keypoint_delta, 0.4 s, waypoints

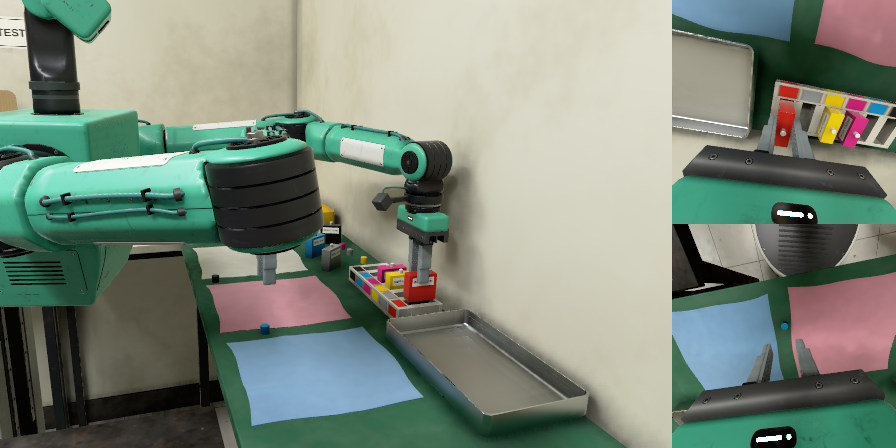R -111 317 890, 0 100 0, -34 0 94, 34. L 160 342 971, 0 100 -2, -34 2 94, 21. Base. Camera 428, 1 25 97, 100 -2 0

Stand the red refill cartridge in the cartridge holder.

R500500500 L500503500501501495498501504 B500500500
